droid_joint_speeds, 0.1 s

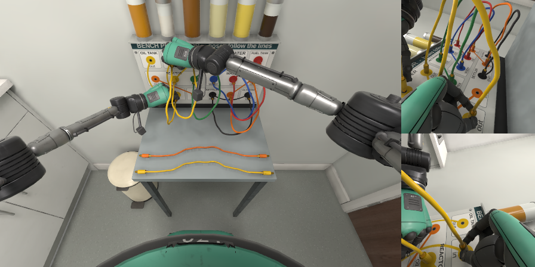R joints 71 20 -75 77 59 -17 -33, 645 101 252, 72 25 -64, 5 91 41, 1, tips 12 35 125, 16 58 126, 7 45 63, -10 43 56, -22 42 51. L joints 54 34 -71 55 -9 36 32, 645 109 92, 67 -40 -63, -4 82 -57, 2, tips 14 -34 125, 16 -58 126, 7 -45 64, -10 -43 57, -22 -42 51. Torso joints 311. Base. Head 0 50. Camera 102 0 578, 60 0 -80, 0 -100 0

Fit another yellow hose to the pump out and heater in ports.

[0.05, -0.03, -0.06, -0.09, 0.14, 0.04, -0.09, 1.00, 0.000, 0.000, 0.000, 0.000, 0.000, 0.000, 0.000, 0.000, 0.000, 0.000, 0.000, 0.000, 0.000, 0.000, 0.000, 0.02, -0.06, 0.00, -0.13, 0.00, 0.07, 0.00, 1.00, 0.000, 0.000, 0.000, 0.000, 0.000, 0.000, 0.000, 0.000, 0.000, 0.000, 0.000, 0.000, 0.000, 0.000, 0.000, 0.000, 0.000, 0.000, 0.00, 0.00, 0.00]
